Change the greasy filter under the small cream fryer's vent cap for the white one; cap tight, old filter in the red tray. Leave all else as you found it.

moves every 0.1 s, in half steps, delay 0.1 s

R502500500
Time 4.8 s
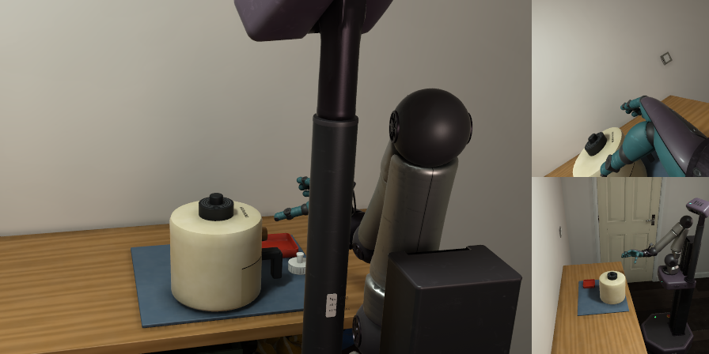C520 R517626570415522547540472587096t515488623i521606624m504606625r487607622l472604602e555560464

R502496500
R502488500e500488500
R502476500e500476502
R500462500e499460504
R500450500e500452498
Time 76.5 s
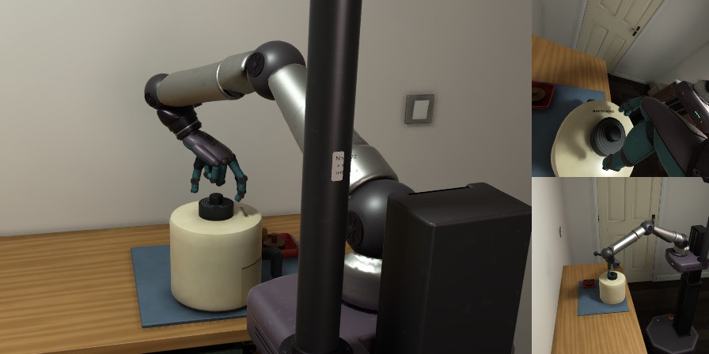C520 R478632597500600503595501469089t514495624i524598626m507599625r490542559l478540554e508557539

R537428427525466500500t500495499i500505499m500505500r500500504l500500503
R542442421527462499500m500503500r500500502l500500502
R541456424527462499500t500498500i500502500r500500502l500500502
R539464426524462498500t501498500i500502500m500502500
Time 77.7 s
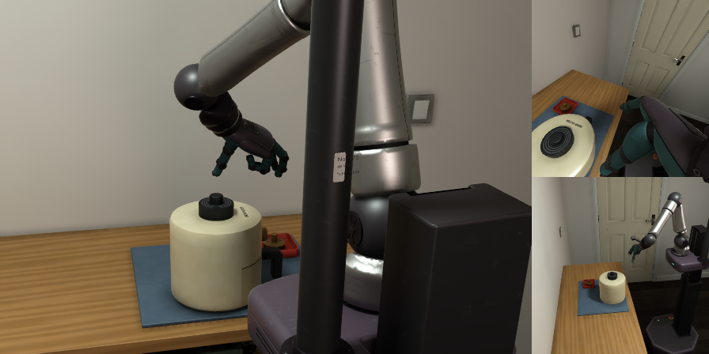C520 R495610563489591540597501525096t516488623i524604625m507606625r490541566l479539560e533512494

hold
R504498499
hold
hold
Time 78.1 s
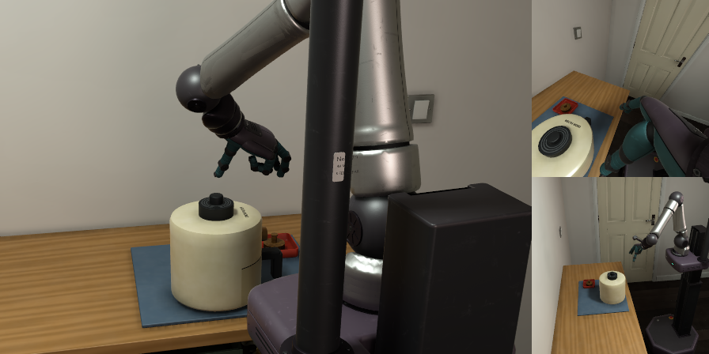C520 R496610562489591540596500526096t516488623i524604625m507606625r490541566l479539560e534511491

hold
hold
hold
hold
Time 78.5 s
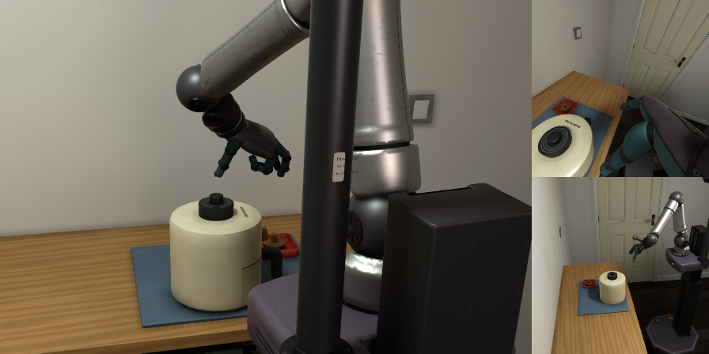C520 R496609562489591540596500526096t516488623i524604625m507606625r490541566l479539560e534511491

hold
hold
hold
hold
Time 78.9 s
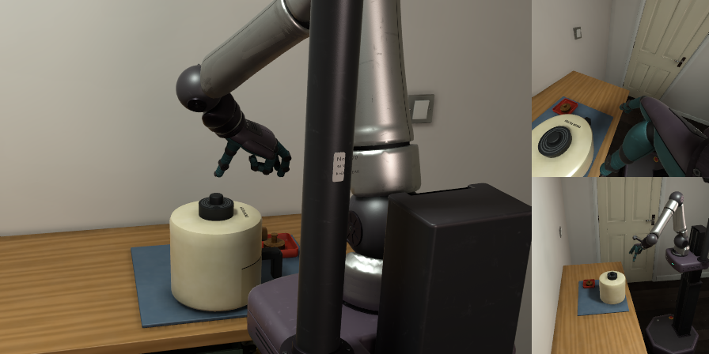C520 R496609562489591540596500526096t516488623i524604625m507606625r490541566l479539560e534511491

done
